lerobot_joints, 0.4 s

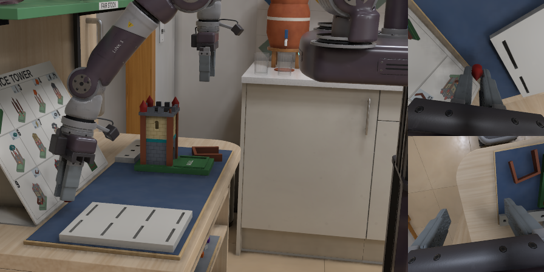R joints 10 15 50 85 0 30 -12, 420 -255 209, 0 0 -100, -3 100 0, 94. L joints 16 77 14 49 -15 28 43, 591 370 51, 17 17 -97, -73 68 0, 17. Torso joints 897. Base. Camera 112 1452 467, 18 -95 -25, -98 -19 2
{"right_j1.pos": 10.5, "right_j2.pos": 14.7, "right_j3.pos": 49.9, "right_j4.pos": 85.5, "right_j5.pos": -0.2, "right_j6.pos": 30.0, "right_j7.pos": -12.2, "right_grip.pos": 100, "left_j1.pos": 16.0, "left_j2.pos": 77.4, "left_j3.pos": 14.2, "left_j4.pos": 49.0, "left_j5.pos": -14.9, "left_j6.pos": 28.1, "left_j7.pos": 43.5, "left_grip.pos": 19, "t1.pos": 897.1, "forward.pos": 0.0, "left.pos": 0.0, "turn_left.pos": 0.0}

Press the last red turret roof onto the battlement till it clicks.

{"right_j1.pos": 10.5, "right_j2.pos": 14.7, "right_j3.pos": 49.9, "right_j4.pos": 85.5, "right_j5.pos": -0.2, "right_j6.pos": 30.0, "right_j7.pos": -12.2, "right_grip.pos": 100, "left_j1.pos": 10.6, "left_j2.pos": 55.2, "left_j3.pos": 25.2, "left_j4.pos": 68.9, "left_j5.pos": -21.0, "left_j6.pos": 20.2, "left_j7.pos": 51.4, "left_grip.pos": 0, "t1.pos": 897.1, "forward.pos": 0.0, "left.pos": 0.0, "turn_left.pos": 0.0}
